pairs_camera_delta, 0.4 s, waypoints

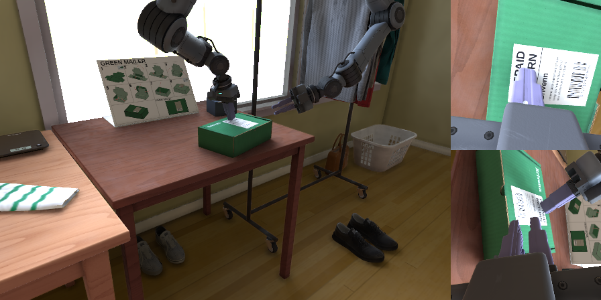R 186 -148 1122, -92 39 4, -39 -92 -5, 12. L 22 -130 1170, 23 80 55, 77 19 -61, 0. Base. Camera 429, 1 -92 -39

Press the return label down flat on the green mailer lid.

R: position x=+42 y=-17 z=-2 rotation rx=+0.0 ry=+0.0 rz=+0.1 | L: position x=-2 y=+7 z=+5 rotation rx=+0.1 ry=+0.0 rz=+0.0 | base forward=+0 left=+0 turn_left=+0.0
